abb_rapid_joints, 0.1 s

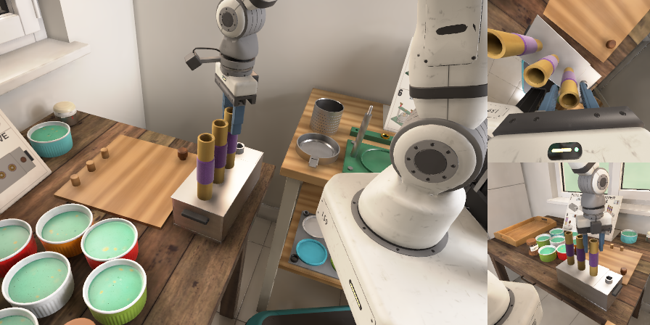R joints 43 15 131 0 34 -60, 337 -259 173, 0 -1 -100, 29 -96 1, 43. Torso joints 534. Base. Camera 418 365 561, -15 -77 -62, -99 12 9
MoveAbsJ [43.1,14.7,131.1,-0.1,33.8,-60.0], vmax, fine, tool0;
g_MoveTo 42.8;
Set_torso [533.6];
Set_base [0.0,0.0,0.0];

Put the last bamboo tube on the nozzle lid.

g_MoveTo 48.4;
